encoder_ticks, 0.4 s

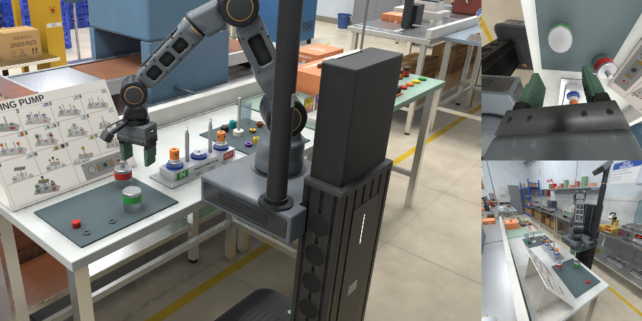R joints -50 19 117 -1 44 -55, 313 302 147, 0 -1 -100, 96 27 0, 64. Torso joints 510. Base. Camera -704 1056 730, 59 -69 -43, -75 -66 4
1476,2263,3382,2039,2552,1423,64,510,0,0,2048

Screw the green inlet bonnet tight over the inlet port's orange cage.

1438,2372,3338,2044,2482,1429,64,510,0,0,2048
